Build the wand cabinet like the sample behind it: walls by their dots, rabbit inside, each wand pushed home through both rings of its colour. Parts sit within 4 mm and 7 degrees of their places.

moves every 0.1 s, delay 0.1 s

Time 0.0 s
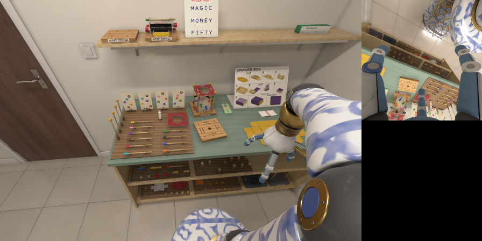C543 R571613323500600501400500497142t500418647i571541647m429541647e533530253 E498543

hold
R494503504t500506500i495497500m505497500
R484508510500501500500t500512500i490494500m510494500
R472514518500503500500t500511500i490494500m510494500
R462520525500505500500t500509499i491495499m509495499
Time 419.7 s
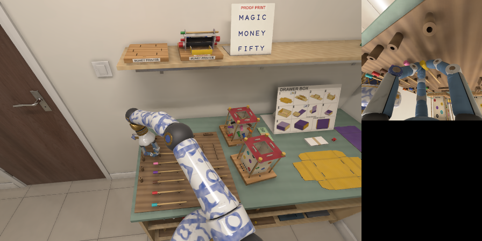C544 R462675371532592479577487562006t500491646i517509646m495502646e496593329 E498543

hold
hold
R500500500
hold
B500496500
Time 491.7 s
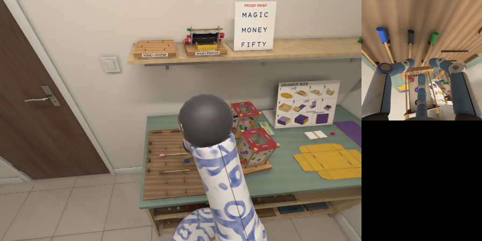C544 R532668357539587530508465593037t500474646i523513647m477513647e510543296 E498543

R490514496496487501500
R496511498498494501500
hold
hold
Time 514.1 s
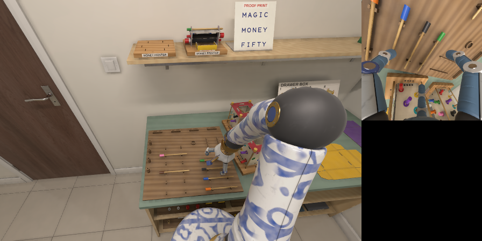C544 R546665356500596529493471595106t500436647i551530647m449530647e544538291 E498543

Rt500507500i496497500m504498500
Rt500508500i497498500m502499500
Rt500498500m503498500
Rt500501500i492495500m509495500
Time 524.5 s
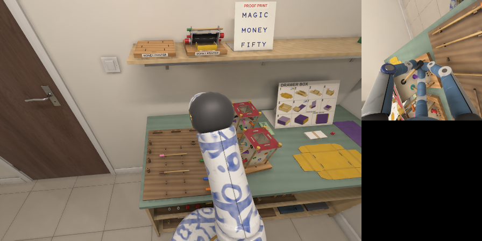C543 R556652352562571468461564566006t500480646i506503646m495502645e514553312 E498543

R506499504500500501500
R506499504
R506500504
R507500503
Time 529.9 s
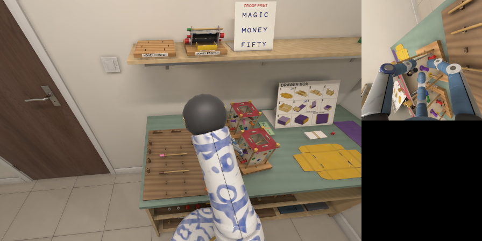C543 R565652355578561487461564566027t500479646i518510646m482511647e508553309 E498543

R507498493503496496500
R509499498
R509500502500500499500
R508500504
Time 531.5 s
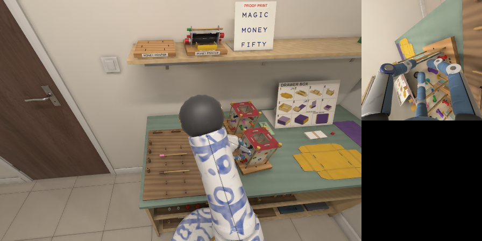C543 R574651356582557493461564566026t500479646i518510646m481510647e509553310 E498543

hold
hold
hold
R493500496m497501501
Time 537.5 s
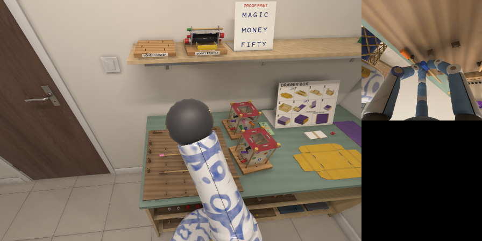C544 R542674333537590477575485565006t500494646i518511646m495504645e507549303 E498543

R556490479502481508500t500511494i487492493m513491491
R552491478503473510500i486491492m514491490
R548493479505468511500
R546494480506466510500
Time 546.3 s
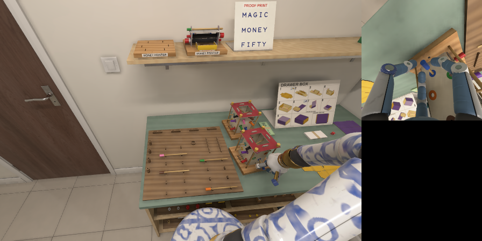C544 R604671349498592540444466576031t500479647i526515646m483510646e586550275 E498543

R500504475515500501500i496498500
R498504478516500501500i496498500
R492505485515500501500i496498500
R488506493513500501500i496498500
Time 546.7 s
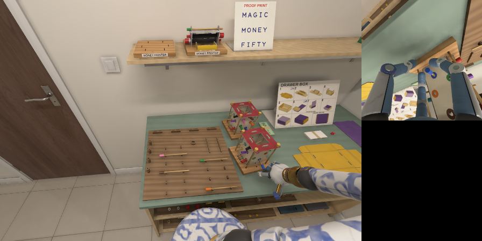C544 R603673340497581558445450567028t500479647i522512646m482510646e599560250 E498543

R489505501509500501500
R494502506
R497501507501500500500
R499500508m499501501
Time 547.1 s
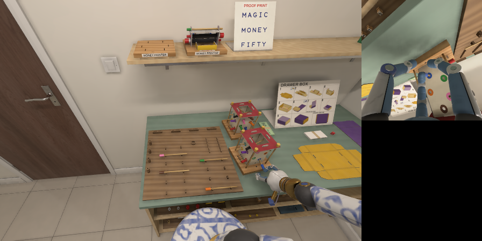C543 R599674341496575566446443562025t500479647i519511646m483509646e604567245 E498543

R499500508
R499500508m497503502
R500501508m496504502
R500500508m495505502
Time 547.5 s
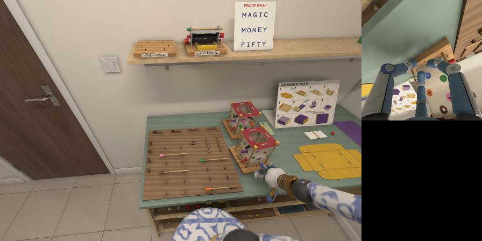C543 R599674343497575566446443561024t500479647i518511646m484507645e604567248 E498543

R500500508m495506503
R500500507m495506503
R500500505m495506503
Rm495506502
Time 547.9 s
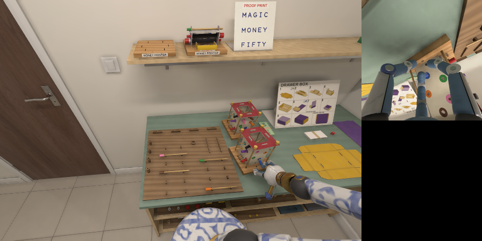C543 R599674346496575567446443561025t500479647i518511646m483509646e604567251 E498543

hold
Rm495505502
hold
Rm497503501
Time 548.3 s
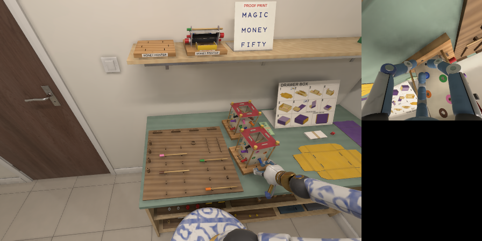C543 R599674347497575566446443561027t500479647i518511646m481512647e604567251 E498543

hold
R500500499t500496500i503502500m494504501
R500500493499500502500t500494500i504502500m492505500
R498500487497501505500t500495500m492505500
R489499487492502513500m498501499
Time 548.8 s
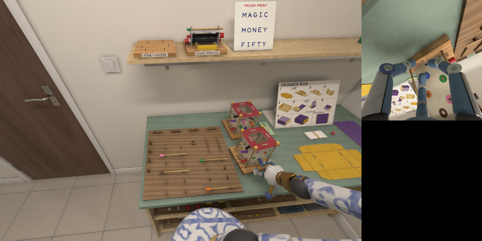C544 R599674344495575566447442562036t500475647i521512646m475515647e604566249 E498543

R478498490487504520500m502498499
R467498494481506523500m504497499
R460497496477508522500
R457496498474510518500
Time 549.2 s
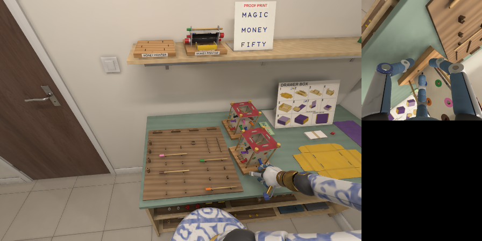C543 R587674340477584550469445578037t500474647i522513646m476514646e595556262 E498543

R456496500472511513500
R456496504471513508500
R457496508470514503500
R458496513470516498500
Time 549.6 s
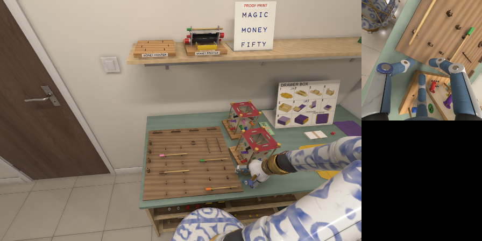C544 R568673340468593519493477597037t500474647i522513646m477514646e575546287 E498543

R459497516472518492500
R461497519475519487500
R460497522478520483500
R460498523483520479500
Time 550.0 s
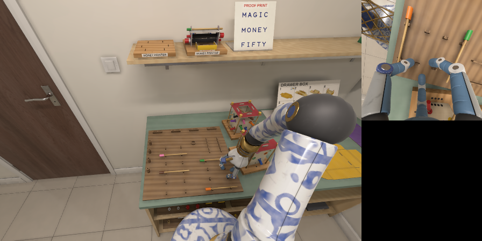C544 R552671346481598489519515597037t500474647i522513646m477514646e552547306 E498543

R461498524487521475500
R462496525493521472500
R462496525498522471500
R465496522504522471500
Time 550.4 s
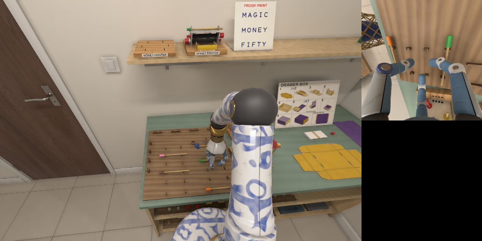C544 R536670356511596474555516582037t500474647i522513646m477514646e527554316 E498543

R471498518508520472500
R481505511508514480500
R492511505505507490500
R499509501503503496500
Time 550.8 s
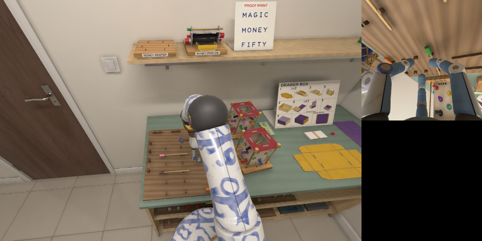C544 R526671363536590476574487566037t500474647i522513646m477514646e511561318 E498543

hold
hold
hold
R500512500
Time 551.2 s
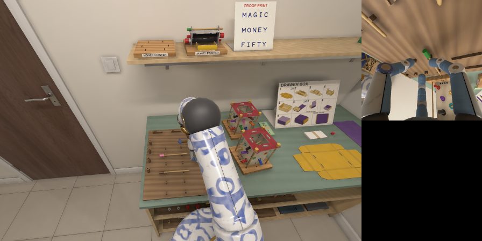C544 R526672363538590477575485564037t500474647i522513646m477514646e510561318 E498543

R500522500
R500521501
R500514500
R500506499
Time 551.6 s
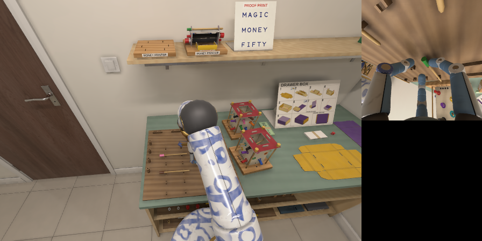C544 R526680363538590477575485564037t500474647i522513646m477514646e508566321 E498543

hold
Ri502500501
hold
R500501500t500503500i500499501m502499500
Rt500505500i497498500m503498500
Rt500505500m503498500
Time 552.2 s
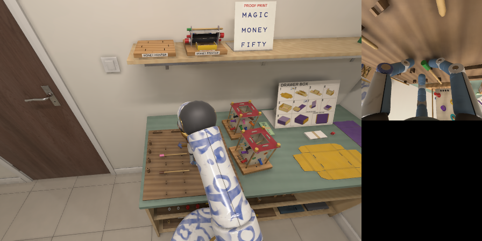C543 R526681363538590477575485564034t500475647i521513646m478513646e508566321 E498543

Rt500505500i497497500m503498500
Rt500505500i502500500m503498500
Rt500505500m503498500
Rt500505500m504498500
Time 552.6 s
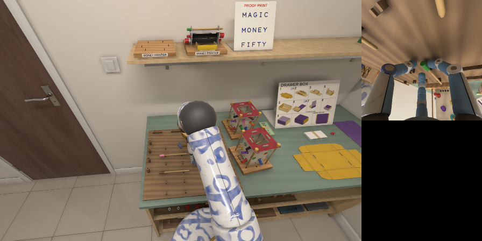C544 R526681363538590477575485564025t500482647i519512646m482511646e508566321 E498543

Rt500505500i502500501m504498500
Rt500505500m504498500
Rt500505500i502500501m504497500
Rt500505500m504497500
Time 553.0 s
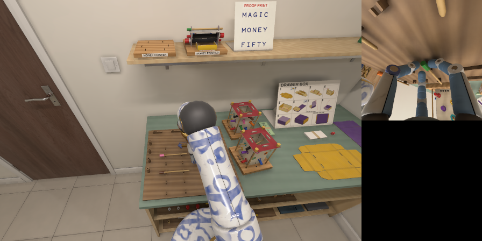C544 R526681363538590477575485564018t500488647i519512646m486509646e508566321 E498543

R500500500t500505500m504497500
Rt500505500m504498500
Rt500504500m504498500
Rt500500499m504498500
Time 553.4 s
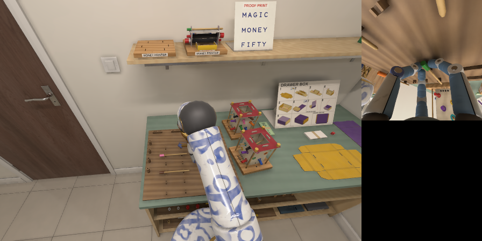C544 R526681363538590477575485564011t500493647i519512646m490506647e508566321 E498543

Rt500499500m504497500
Rm505497500
Rt500502499i500499500m502499498
Rt500503499m501500498
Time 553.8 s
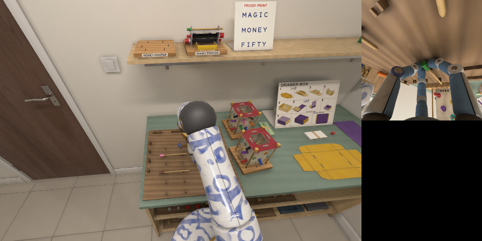C544 R526681363538590477575485564010t500492647i520512646m493504648e508566321 E498543

Rt500504499
hold
hold
Rm502498499
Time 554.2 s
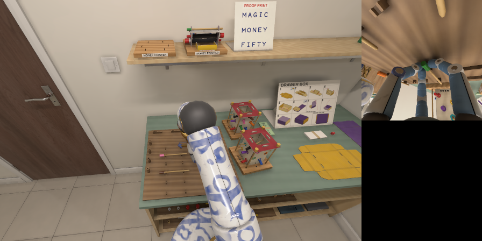C544 R526681363538590477575485564010t500494647i519512646m492505647e508566321 E498543

Rt500503498i498498499m504497498
Rt500507496i493495497m509494495
Rt500511493i487492494m514491491
Rt500511494i487492494m514491491
R500498500t500509495i491494496m511493493
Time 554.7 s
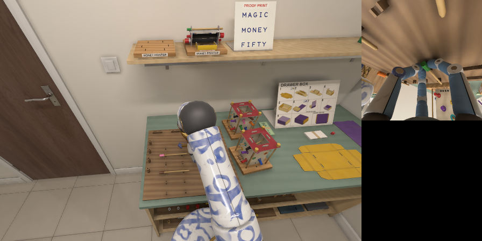C544 R526681363538590477575485564006t500495646i518511645m494505646e508566321 E498543

R501491498
R505483494
R516482481
R527486468
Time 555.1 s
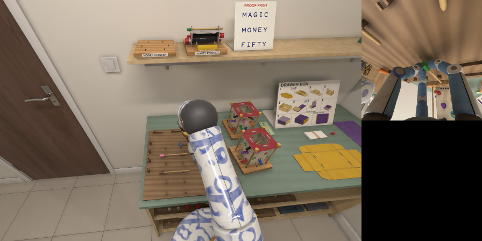C544 R528676361538590477575485564006t500495646i518511646m494505646e510560317 E498543

R536488459i490493495m511492492
R541487455500497502500t500511494i488492494m513491491
R543487458501488506500t500512493i487492493m515490490
R543487462501479511500i486491493
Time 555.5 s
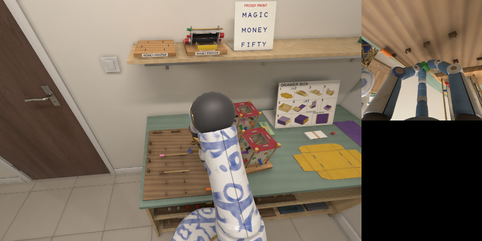C544 R544671344536591480573486567006t500495646i518511645m494505646e519547306 E498543

R542488467503473513500
R541490470504471512500
R540493473505469511500
R540494476507468511500
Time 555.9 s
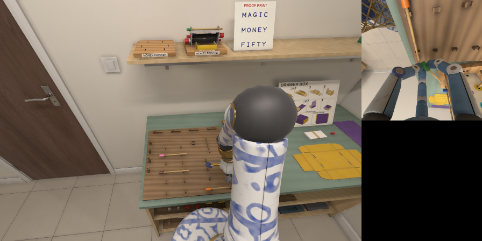C543 R561667330524597497543492590006t500495646i518511645m494505646e536536289 E498543

R535496480507472508500
R530498483506476505500
R527499485506478503500
R528499485507478503500
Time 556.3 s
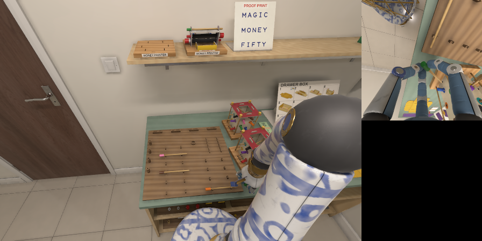C544 R575665323511598514506485599006t500495646i518511645m494505646e548533277 E498543

R528499483507479503500e526501479
R527500483508479502500e525503481
R527501483510477502500e530505477
R530502480512474501500e538509469
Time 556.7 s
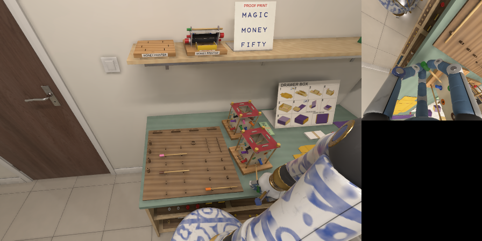C544 R587665316502596527476474594006t500495646i518511645m494505646e560535268 E498543

R529501484513475500500e537511467
R519500495510481499500e528511477
R508501503506489499500
R502501503t500511494i489493494m513491491
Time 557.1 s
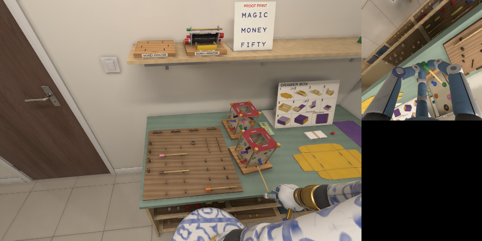C543 R596666312491591540449461577006t500495646i518511645m494505646e572539258 E498543

Rt500509495i491494496m510493493
R500499500500500500500
hold
R501500500
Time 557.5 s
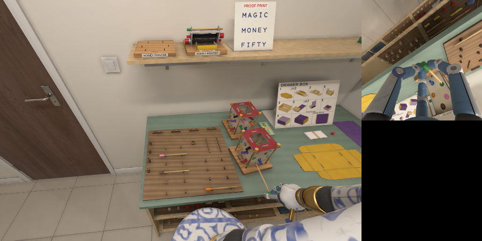C544 R596666313490591541447460575006t500495646i518511646m494505646e573539258 E498543

R500500503
R500500510499500500500
R500500515498501500500
R500500516498501500500
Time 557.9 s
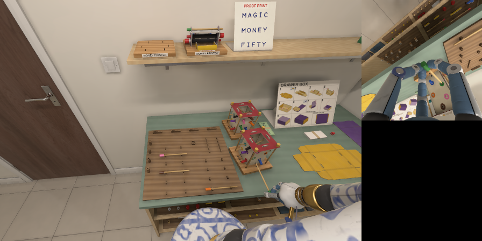C543 R596666315490591540447461575006t500495646i518511646m494505646e573539261 E498543

R500499515
R500499511
R500500508
R500500506
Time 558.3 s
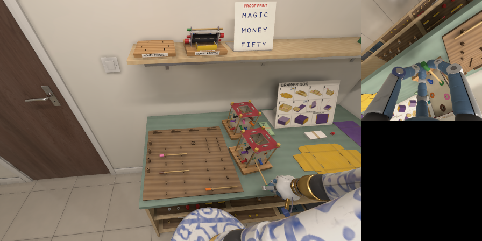C544 R596666321490592539448462576006t500495646i518511646m494505646e574540264 E498543

R499500506
R499499506
R499499506
R499500507
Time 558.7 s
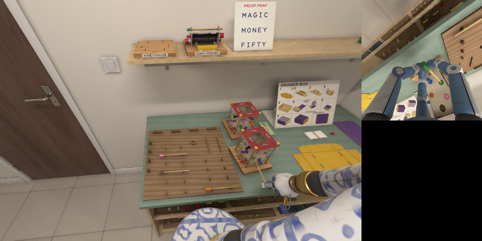C543 R596666324490592539448462576006t500495646i518511646m494505646e574540266 E498543

R499500506t500510495i488494495m512492493
Rt500511494i487493494m514491491
R500500501t500513493i485492493m515490490
hold
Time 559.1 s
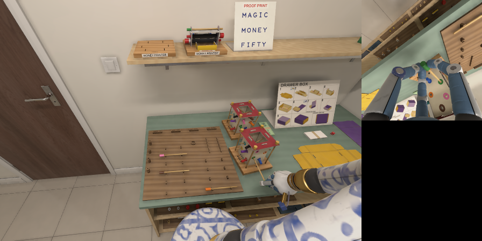C543 R596666325490592539448462576006t500495646i518510645m494504646e574540266 E498543

hold
R500500503
R500500505499500500500
R500500507
R500499508
